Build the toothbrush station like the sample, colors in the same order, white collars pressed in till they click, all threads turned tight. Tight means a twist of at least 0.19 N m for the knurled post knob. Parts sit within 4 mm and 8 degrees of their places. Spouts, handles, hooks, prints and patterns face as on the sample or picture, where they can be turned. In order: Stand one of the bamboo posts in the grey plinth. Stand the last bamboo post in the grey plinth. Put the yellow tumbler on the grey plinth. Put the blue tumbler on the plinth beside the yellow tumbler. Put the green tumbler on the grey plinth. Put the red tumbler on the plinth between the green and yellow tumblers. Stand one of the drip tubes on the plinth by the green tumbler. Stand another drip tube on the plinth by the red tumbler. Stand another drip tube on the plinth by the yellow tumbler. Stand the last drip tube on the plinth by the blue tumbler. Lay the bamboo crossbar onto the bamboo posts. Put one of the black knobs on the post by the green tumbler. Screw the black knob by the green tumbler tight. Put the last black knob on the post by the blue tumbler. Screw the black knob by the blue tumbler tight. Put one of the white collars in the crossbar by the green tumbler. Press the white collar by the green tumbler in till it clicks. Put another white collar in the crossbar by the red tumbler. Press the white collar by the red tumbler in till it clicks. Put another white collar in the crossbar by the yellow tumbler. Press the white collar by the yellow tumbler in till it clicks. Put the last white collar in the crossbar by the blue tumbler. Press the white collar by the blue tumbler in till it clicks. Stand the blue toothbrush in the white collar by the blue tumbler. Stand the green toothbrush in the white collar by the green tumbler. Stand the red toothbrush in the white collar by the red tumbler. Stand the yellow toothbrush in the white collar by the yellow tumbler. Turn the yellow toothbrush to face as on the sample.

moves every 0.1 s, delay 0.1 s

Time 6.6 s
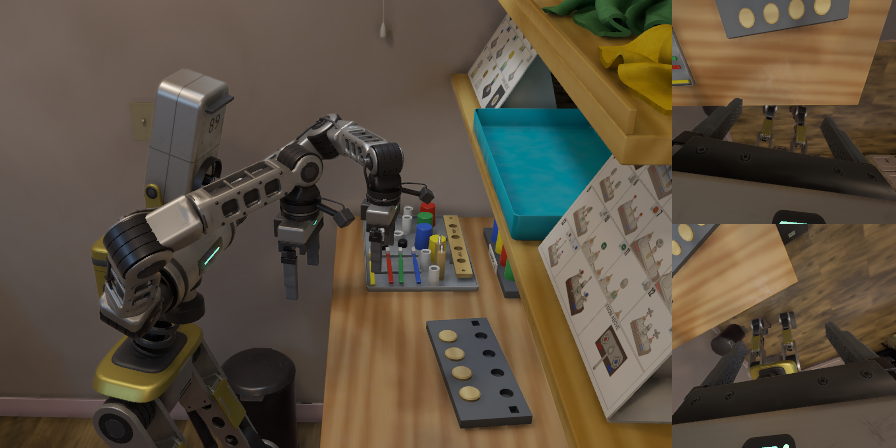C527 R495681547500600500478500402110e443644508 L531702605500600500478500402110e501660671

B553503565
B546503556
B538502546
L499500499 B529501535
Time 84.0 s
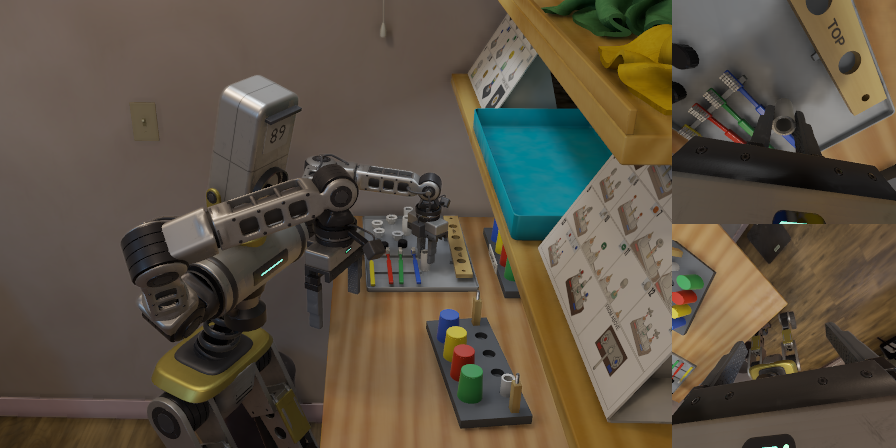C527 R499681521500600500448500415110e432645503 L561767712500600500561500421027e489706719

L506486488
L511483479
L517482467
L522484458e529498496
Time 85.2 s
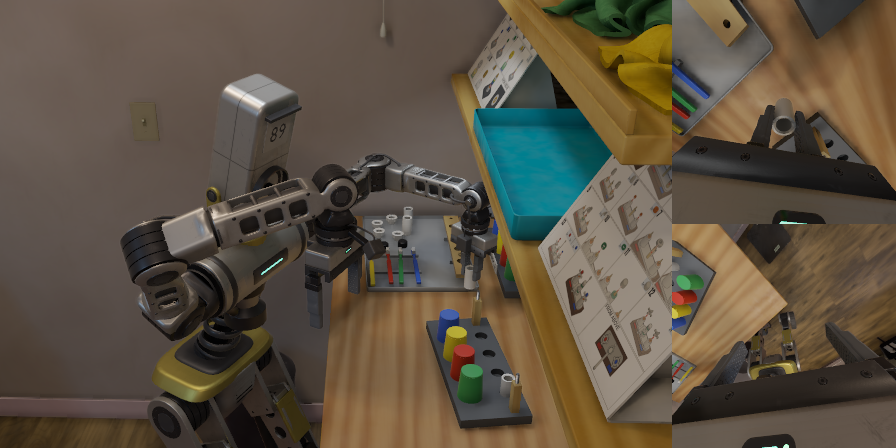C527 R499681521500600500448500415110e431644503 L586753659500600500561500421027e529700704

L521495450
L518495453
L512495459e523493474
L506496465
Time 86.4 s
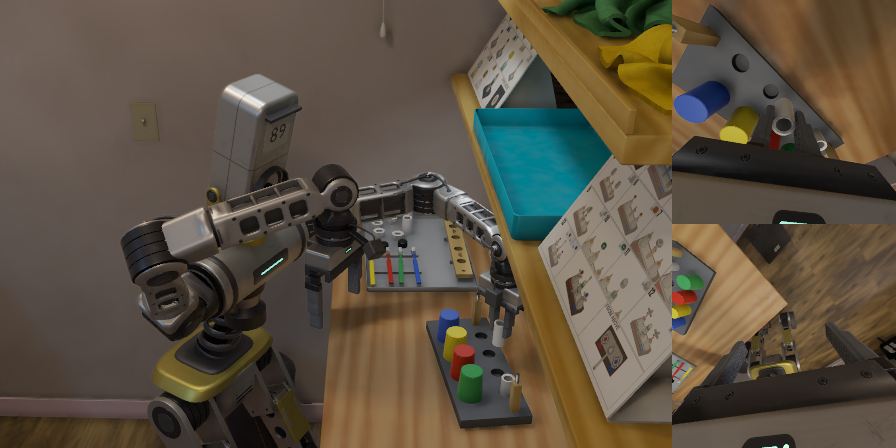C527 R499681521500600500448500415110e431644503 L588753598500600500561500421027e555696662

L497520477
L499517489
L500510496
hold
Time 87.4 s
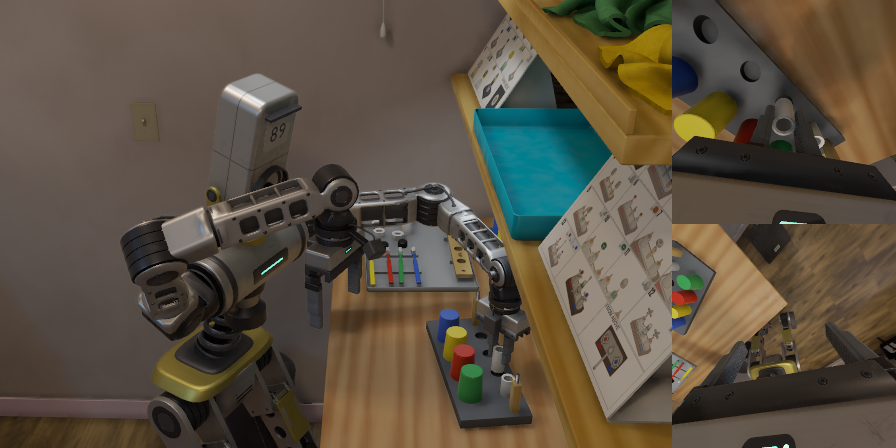C527 R499681521500600500448500415110e431644502 L587762591500600499561499421027e556699656

L500509500
L500510500
L500510500
L500507499
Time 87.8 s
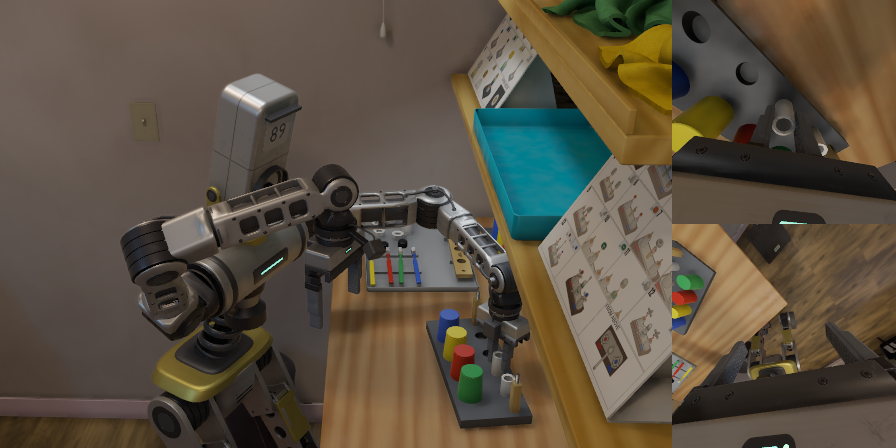C527 R499681521500600500448500415110e431644502 L587766591500600499561499421027e556701656

L500503499
L500502500
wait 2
L500501500500500500515
L500499500
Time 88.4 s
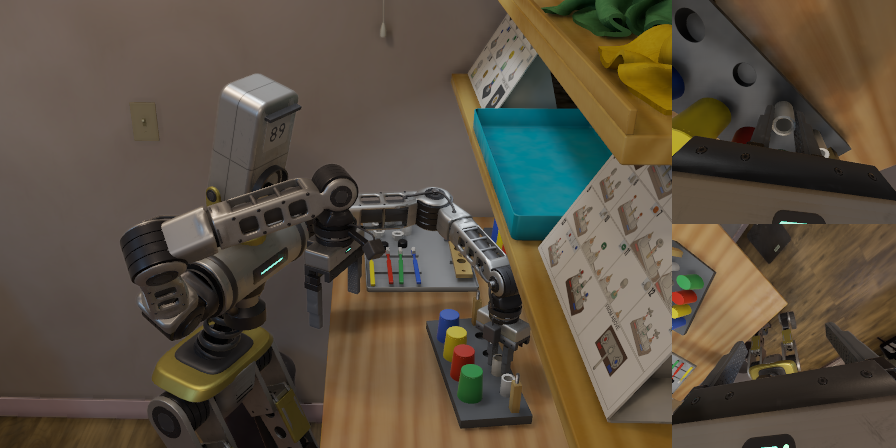C527 R499681521500600500448500415110e431644502 L587767591500600499561499421027e556701656

L499493501
L498485503
L497477507500499500500
L495474513
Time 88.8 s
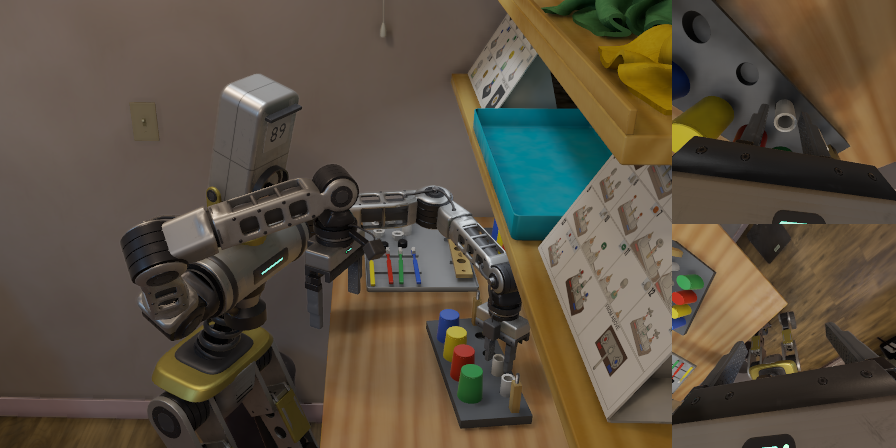C527 R499681521500600500448500415110e431644502 L587763592500600499561499421042e556699658

L491475521501498500500
L487479531501497499500
L483485541501496499500
L480490549501496499500
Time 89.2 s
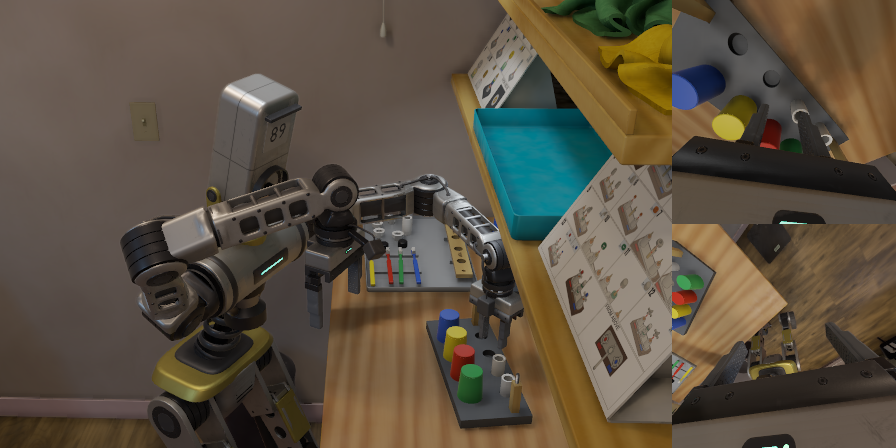C527 R499681521500600500448500415110e431644502 L583753603502600500564499423042e552696671

L480494553502495499500
L481496555502495499500
L482498556502495499500
L483500556502495499500
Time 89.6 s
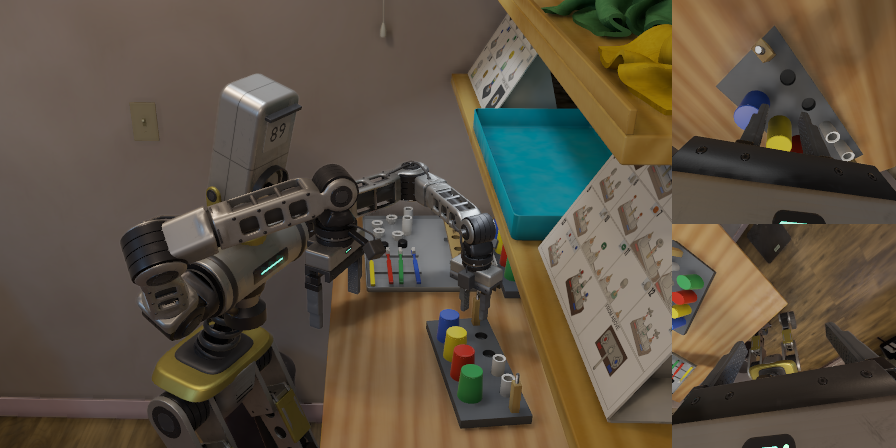C527 R499681521500600500448500415110e431644502 L576750626504600502569499428042e540697692

L484500556502495499500
L485500556502495499500
L486501557502495499500
L486502557502495500500e454510526
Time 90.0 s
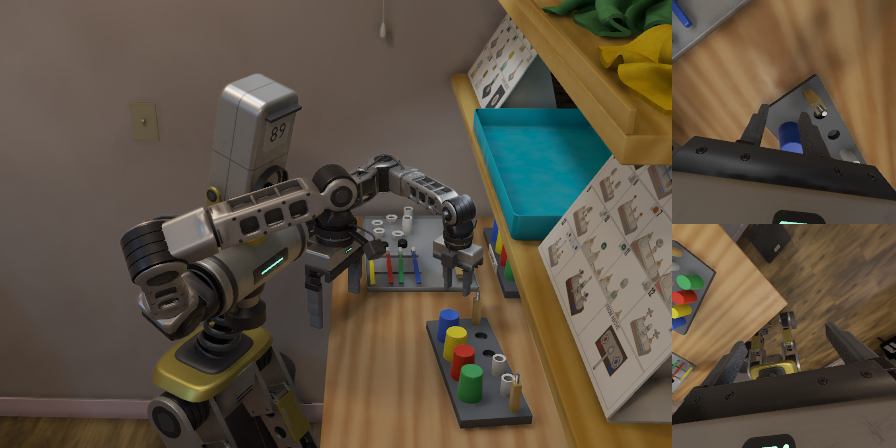C527 R499681521500600500448500415110e431644502 L570750650506600505574499433042e523700708

L487501557502495500500e455512521
L487500556502495499500e456512517
L488500556502495499500e458510513
L488500557502495499500
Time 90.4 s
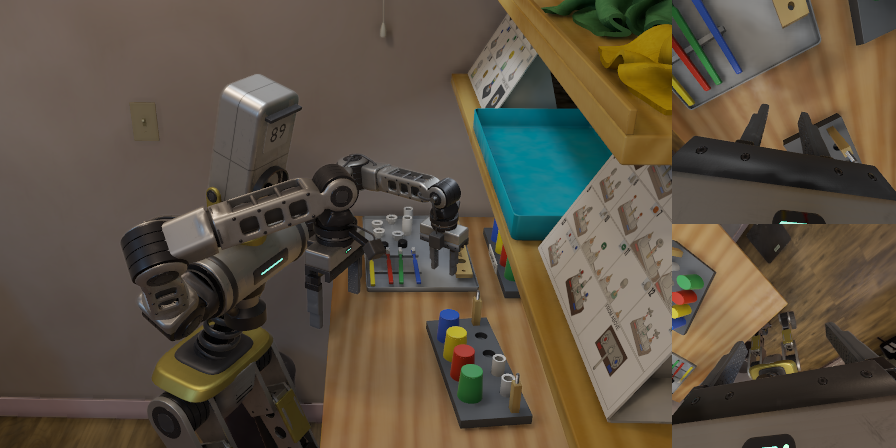C527 R499681521500600500448500415110e431644502 L565751678507599508579499439042e504705717

L489500558502495499500
L488500558502495499500
L489499558502495499500e472505502
L490498557502495499500e475505501
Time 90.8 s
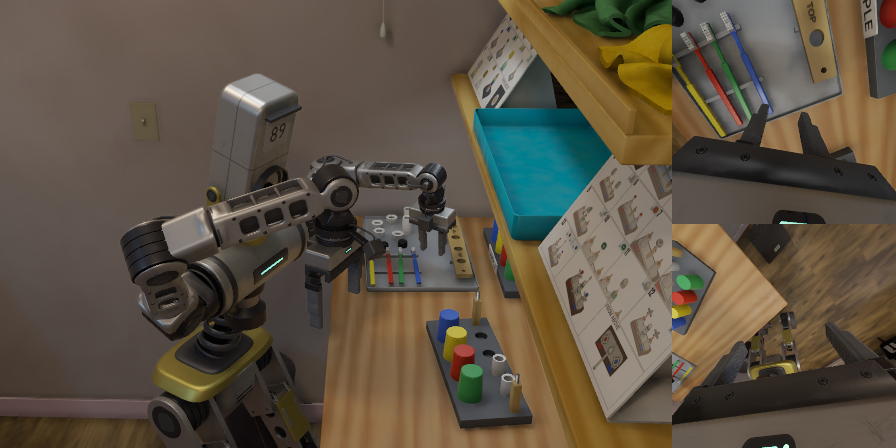C527 R499681521500600500448500415110e431644502 L561750703507599510584499445042e489707719

L490498557503495499500e481504500
L490499557503495499500
L490499558502495499500
L490500558502495499500e493498500
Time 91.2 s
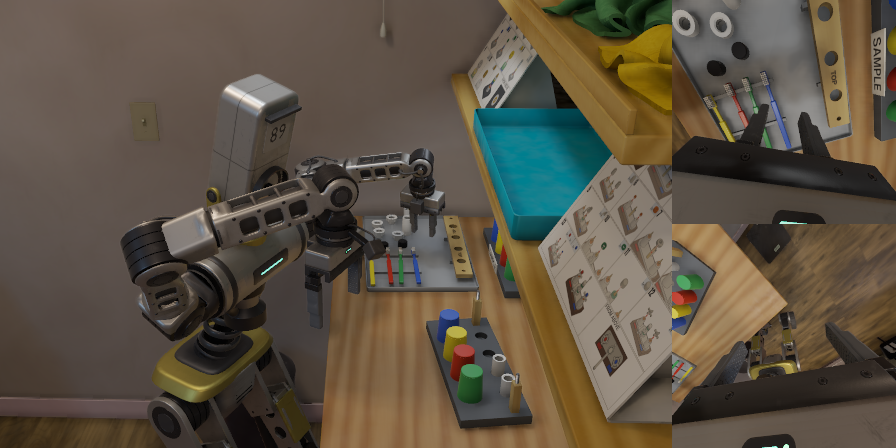C527 R499681521500600500448500415110e431644503 L558750724508599513587499451042e482708720

L490500558502495499500e498500500
L490501557503495499500e500499500
L490503555503495499500e506498501
L491506552502496499500e509497501
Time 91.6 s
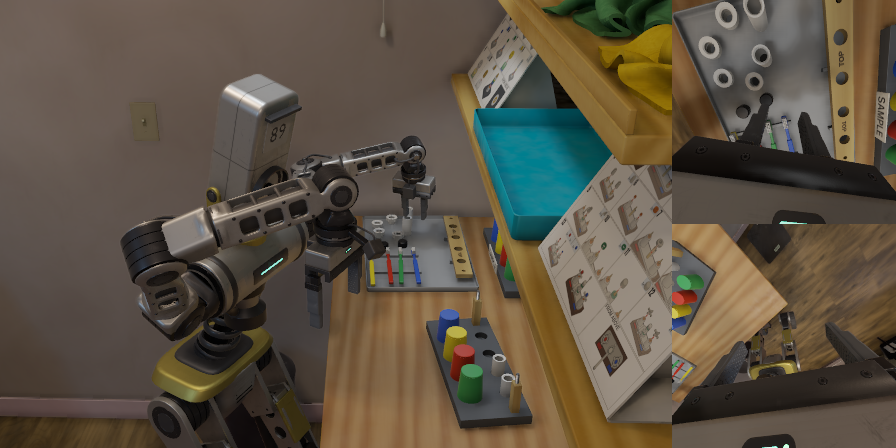C527 R499681521500600500448500415110e431644503 L555750749508598516590500457042e482707720

L494512541502497499500e508501500
L496517528502497500500
L499515515
L500510506
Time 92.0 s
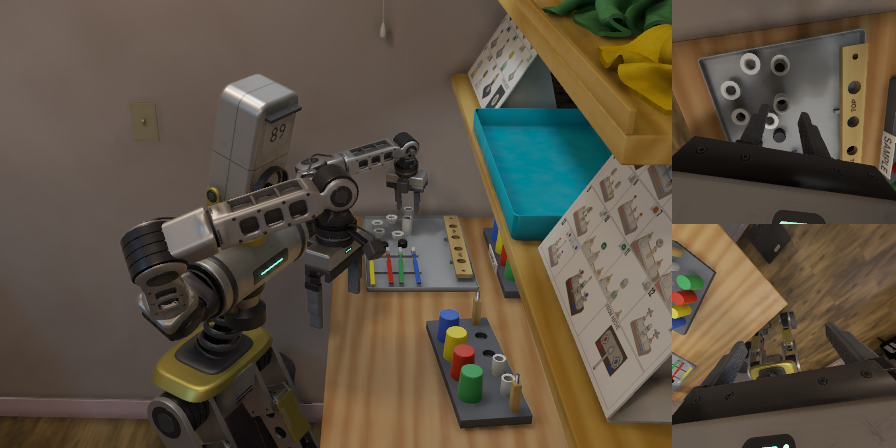C527 R499681521500600500448500415110e431644503 L552755765508598518592500461042e485708720

L500505501
L500502500
hold
hold
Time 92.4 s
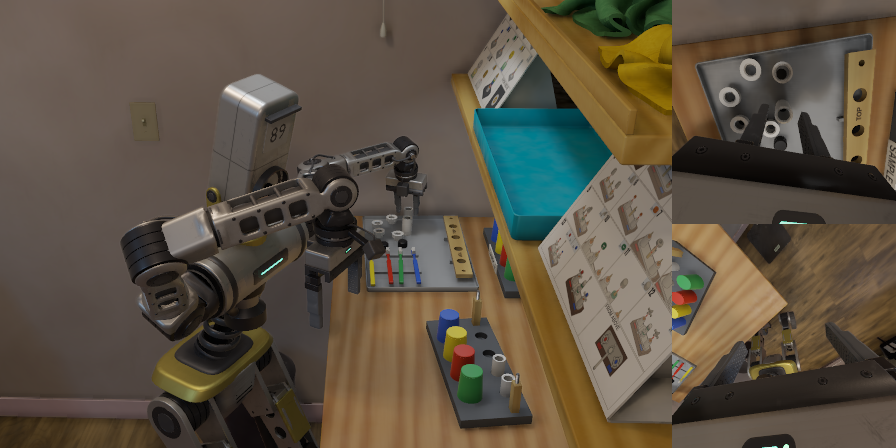C527 R499681521500600500448500415110e431644503 L552757766508598519592500461042e485708720

L501507499
L501515498
L501521498
L500522499
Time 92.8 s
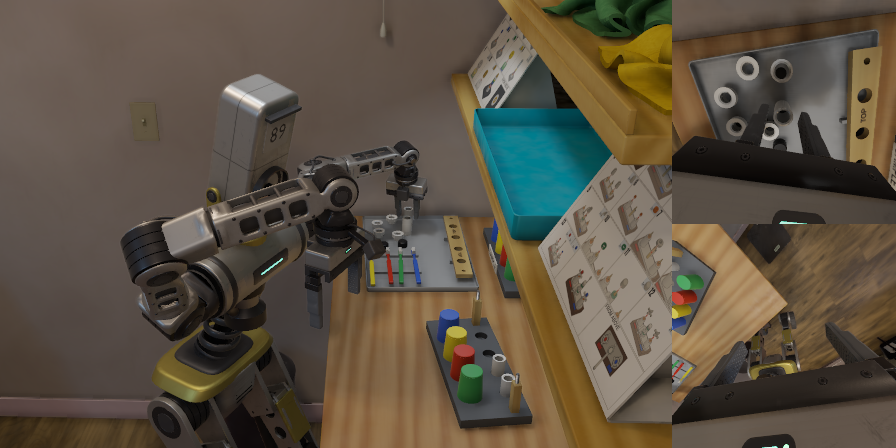C527 R499681521500600500448500415110e431644503 L553763765508598519592500461042e485709719

L500516500
L500508500500500499482
L500503500
Le498504499
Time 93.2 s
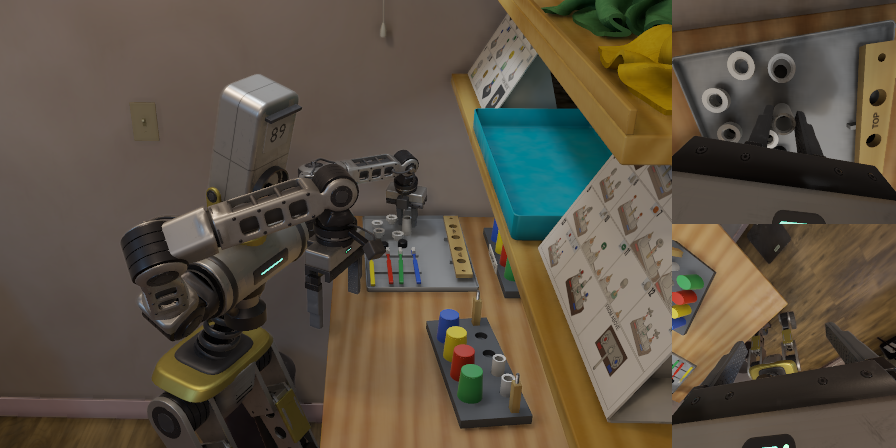C527 R499681521500600500448500415110e431644503 L553767765509598519592499461027e485711719

L500501500
hold
hold
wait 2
L501497498
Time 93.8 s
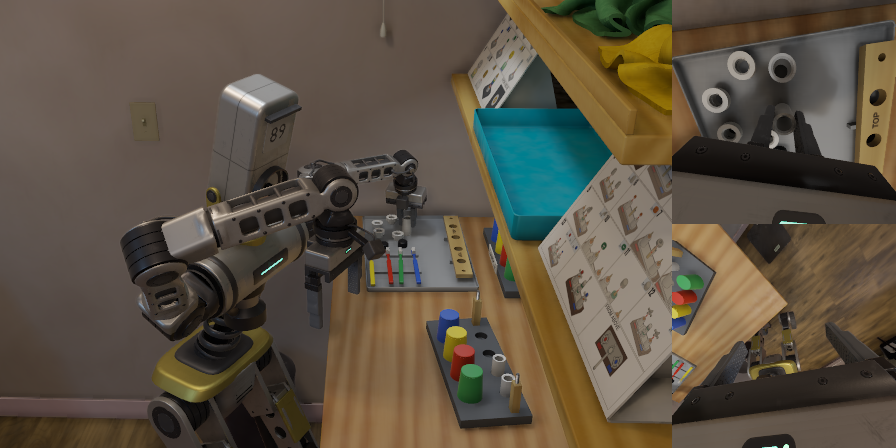C527 R499681521500600500448500415110e431644503 L553767765509598519592499461027e485711719

L502492495
L505486488
L508483479
L514482467e498498500
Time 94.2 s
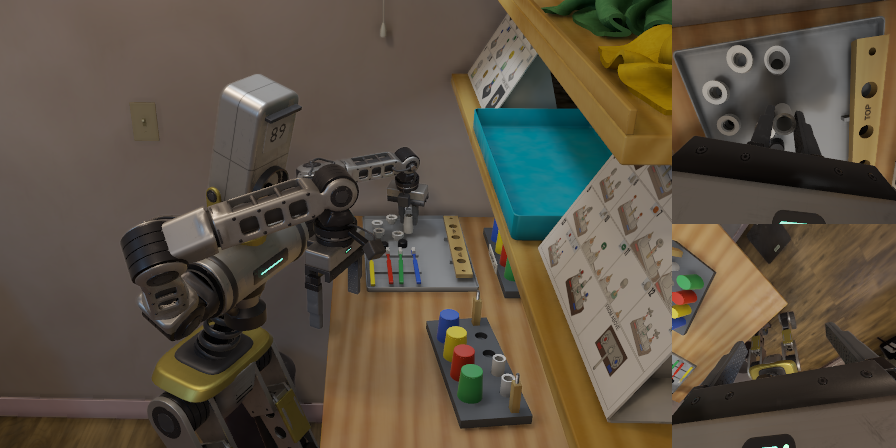C527 R499681521500600500448500415110e431644503 L554762760509598519592499461027e484710719

L518483458e501499500
L521485452e505499500
L521488448500500501500e509498500
L522490447e515497500
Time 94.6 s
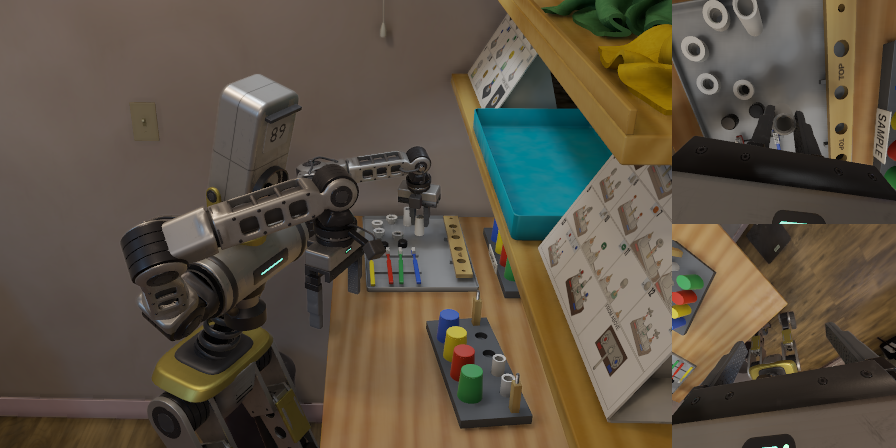C527 R499681521500600500448500415110e431644503 L562756740509598520592500461027e486709719

L521492447e518496500
L521494446e522496499
L521494446e525496498
L522495446e530496496
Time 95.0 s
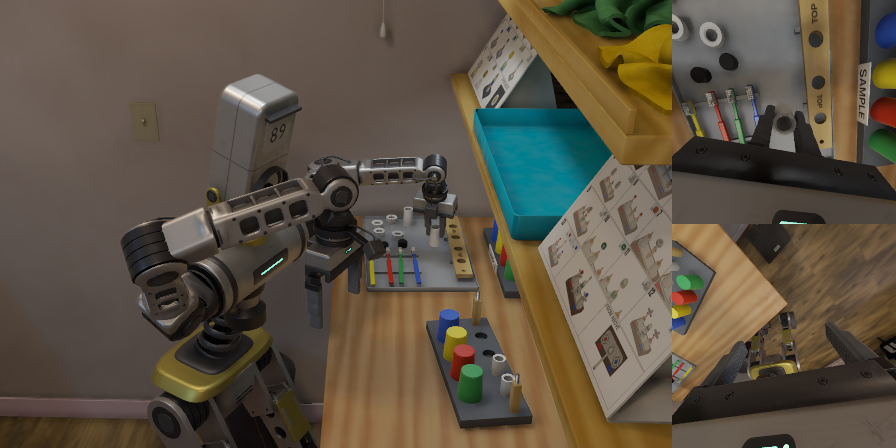C527 R499681521500600500448500415110e431644503 L570753716508598520592500461027e495707719

L521496446
L521496446
L521496446
L522497447
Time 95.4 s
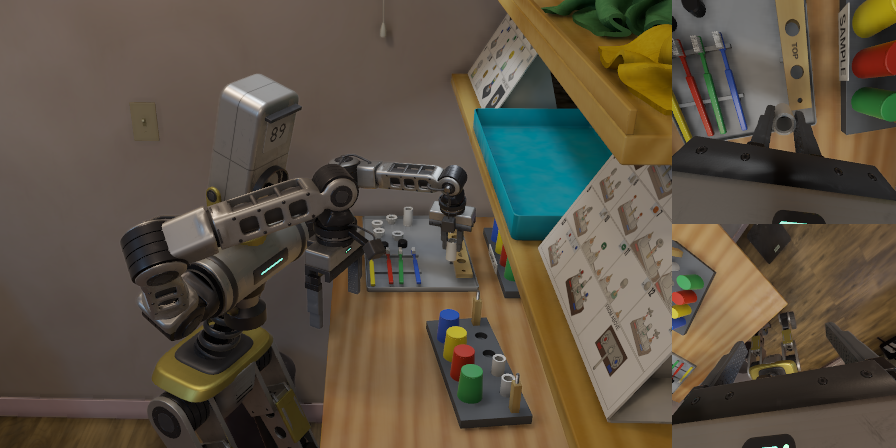C527 R499681521500600500448500415110e431644503 L578751693508598520592500461027e509704715

L522497447
L521496446
L521496446
L521497446500500500500
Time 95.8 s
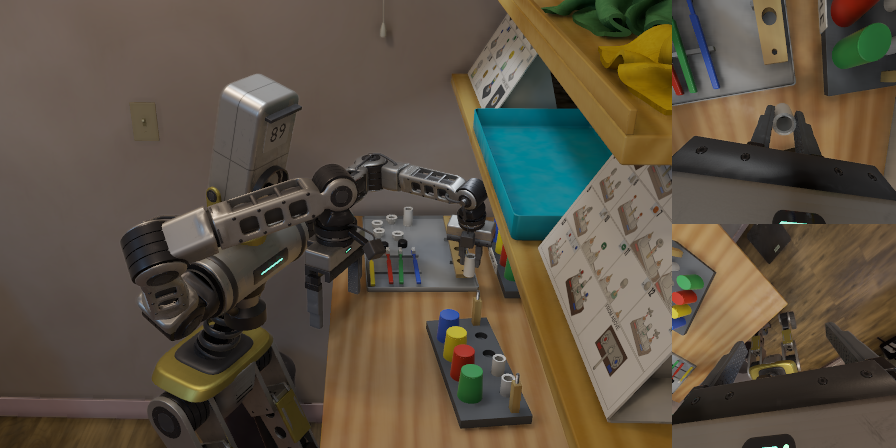C527 R499681521500600500448500415110e431644503 L586750670508598520592500461027e527700705

L520498446
L517498445e536489465
L513499445
L508500447
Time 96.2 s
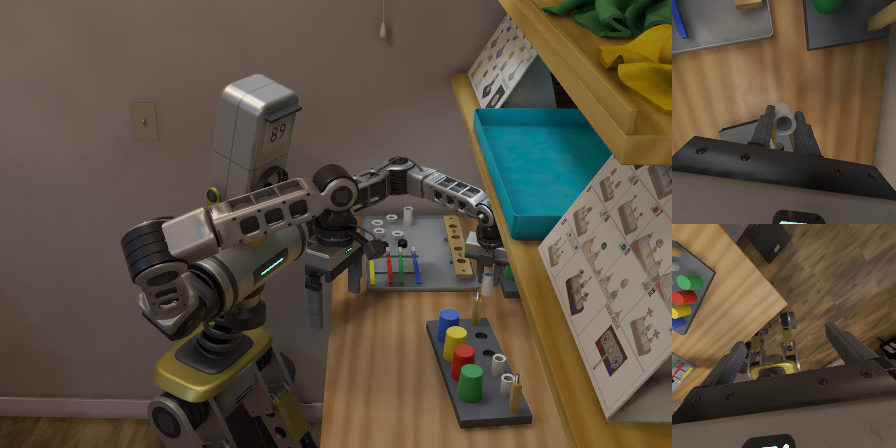C527 R499681521500600500448500415110e431644503 L592749646508598520592500462027e542696690

L502503449
L496505449
L492506448
L489511450
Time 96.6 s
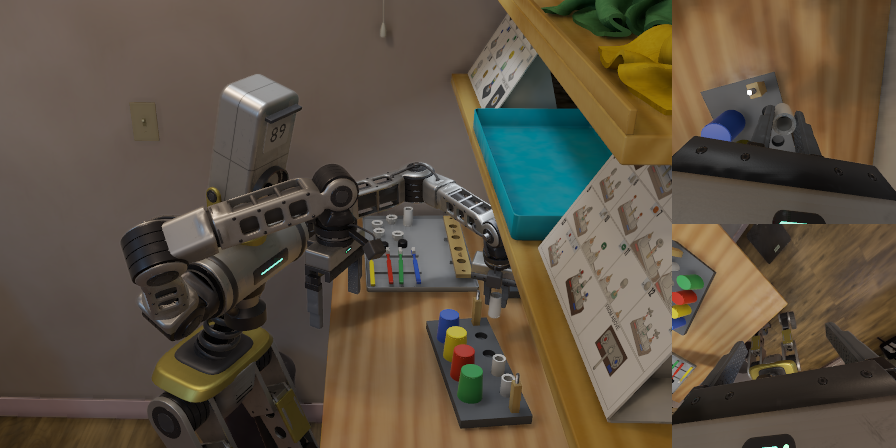C527 R499681521500600500448500415110e431644503 L590751624508598520592500462027e550695676

L489516456
L491520469
L495520482
L498514492
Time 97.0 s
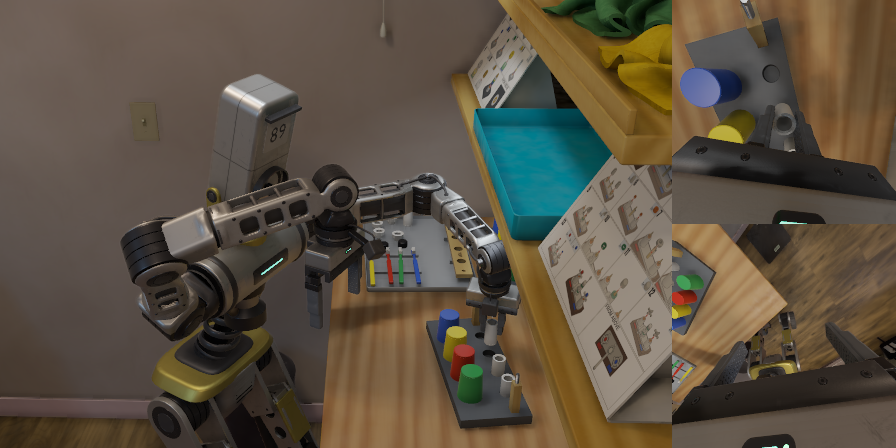C527 R499681521500600500448500415110e431644503 L586759610508598520592500462027e554698665

L500507497
hold
L500501500
hold
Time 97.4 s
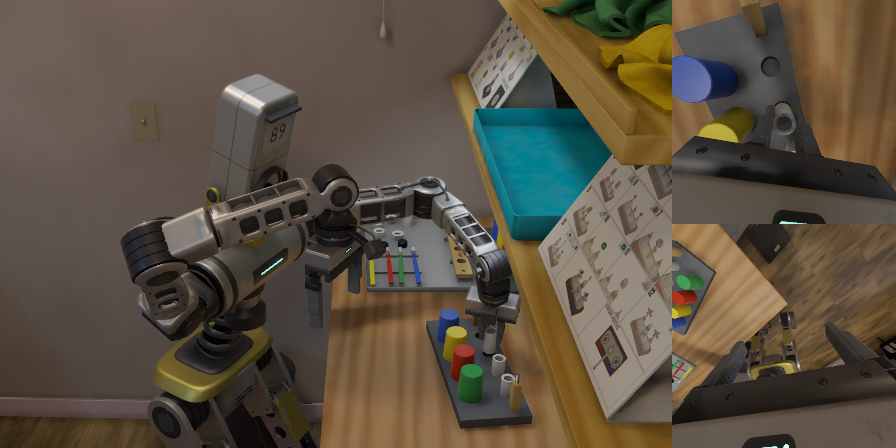C527 R499681521500600500448500415110e431644503 L586760609508598520592500462027e554698665

hold
L500503500499500500500
L500507500
L500509501e500501500
L500509500e500501500
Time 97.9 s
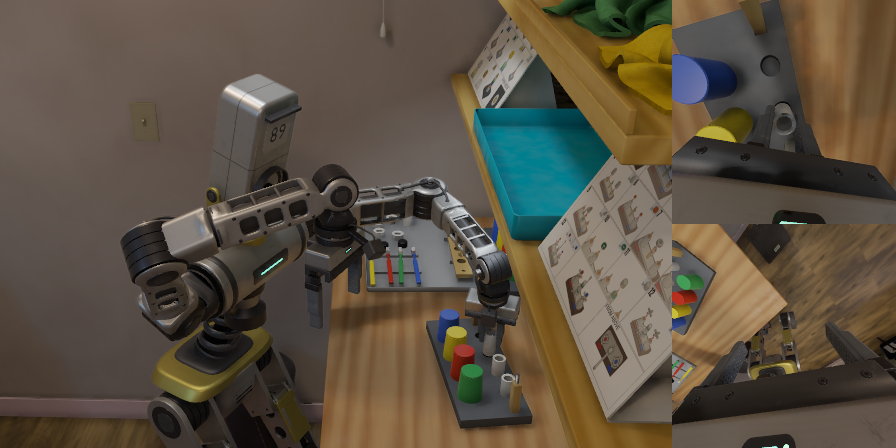C527 R499681521500600500448500415110e431644503 L586763609508598519592500462027e554699665

L500510499e500501499
L500511500
L500507500
hold
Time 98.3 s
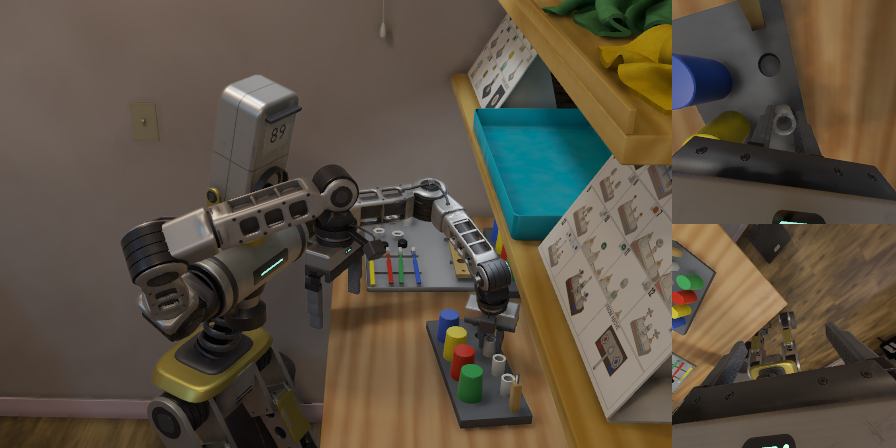C527 R499681521500600500448500415110e431644503 L586766609508598519592500462027e554700664

L500502500
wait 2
L500501500499500500515
L500499500
L499493501
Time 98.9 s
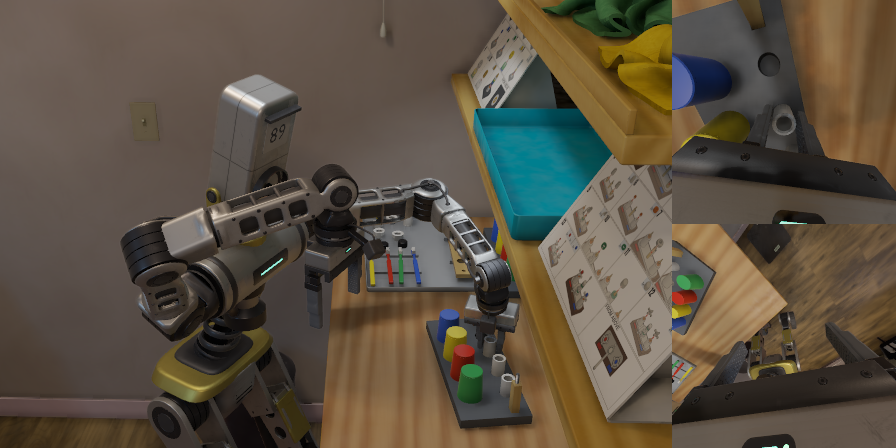C527 R499681521500600500448500415110e431644503 L586767609508598518592499462042e554700665

L498485502
L496477506
L494473510501499500500
L488474518
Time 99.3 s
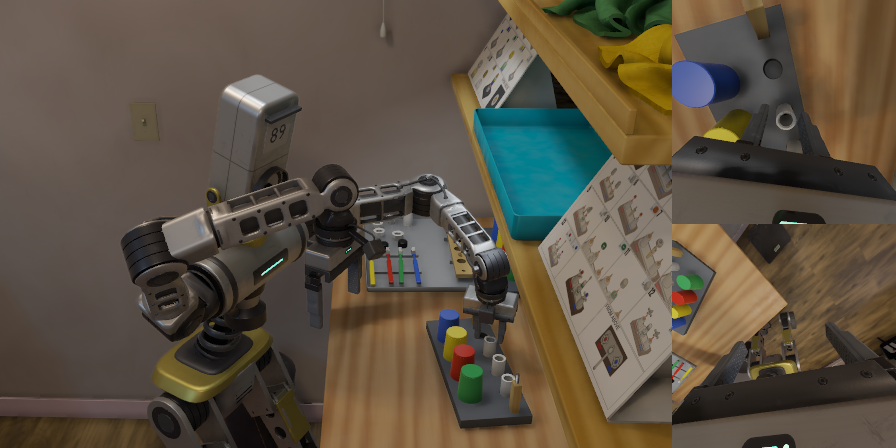C527 R499681521500600500448500415110e431644503 L585758612508598519592499462042e553697668

L482476525501498500500
L477480536502498500500
L473485544502498500500
L474491550502497500500
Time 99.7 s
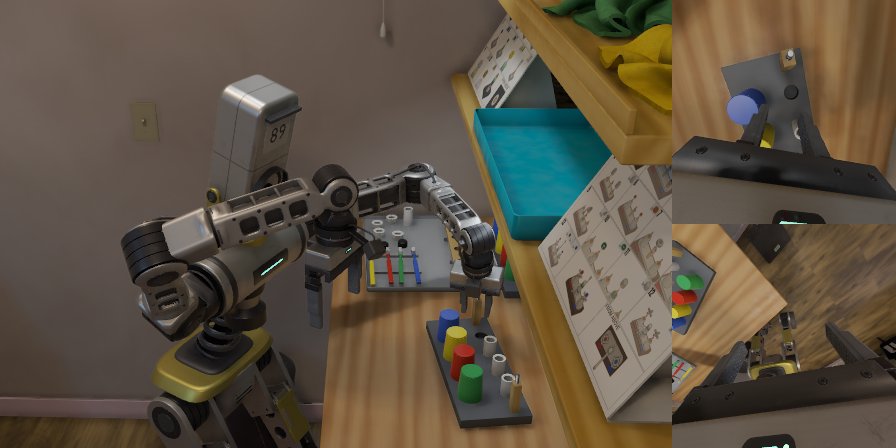C527 R499681521500600500448500415110e431644503 L576749626508597521593500464042e546695683

L477494553502497500500
L480497555503498500500
L483499556503498500500
L486501557502497500500
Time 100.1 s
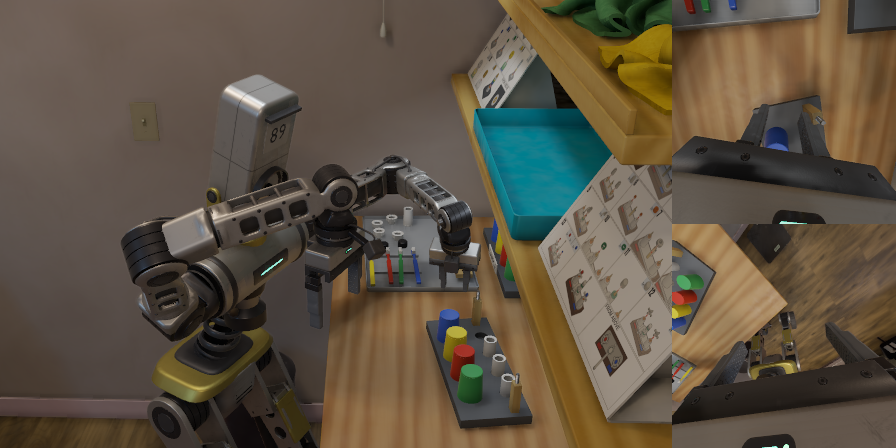C527 R499681521500600500448500415110e431644503 L568748650508597524595500468042e532699701

L488502558502497500500
L489502558503497500500
L490502557503498500500
L491502557502498500500e456513516
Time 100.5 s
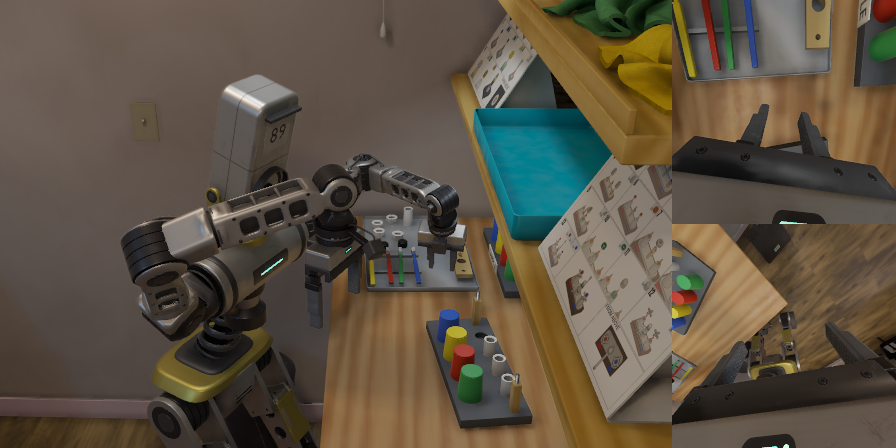C527 R499681521500600500448500415110e431644503 L564748675508596527596500471042e513703714

L491502558502497499500e458510512
L491502558502497499500e459498510
L491501558503497500500e462490508
L492500558503497500500e467493505
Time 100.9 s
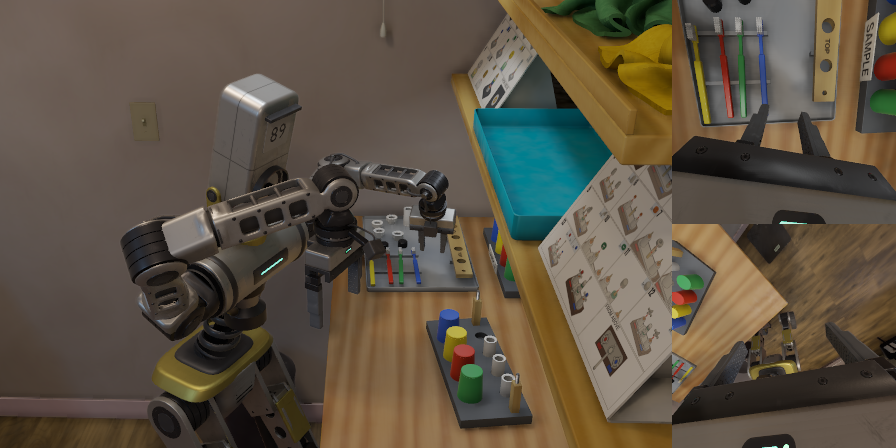C527 R499681521500600500448500415110e431644502 L562749700507595530597500475042e495704719

L493500558503498499500e473500502
L493500558502498499500
L492500557502497500500
L492499558503497500500
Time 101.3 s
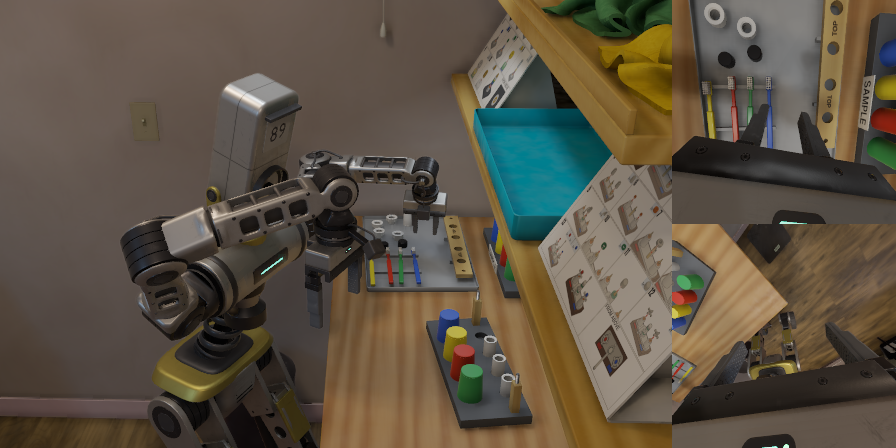C527 R499681521500600500448500415110e431644502 L559749724507594533598500479042e485703720

L493499558503498500500e492499500
L493500558502498499500e496501500
L493500557502498499500e499501500
L493500558503497499500e503500500
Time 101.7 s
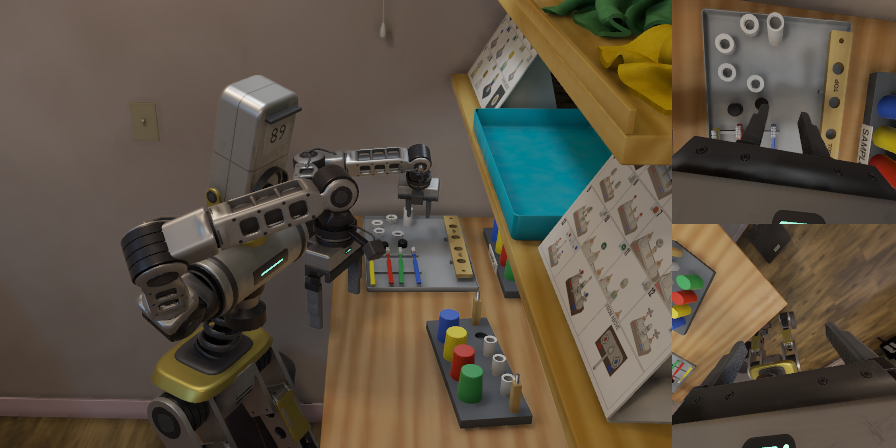C527 R499681521500600500448500415110e431644503 L557749749506593536598500482042e482703720

L493502557503497500500e509501500
L494504555502498500500e514502500
L494507551502498500500
L495513540
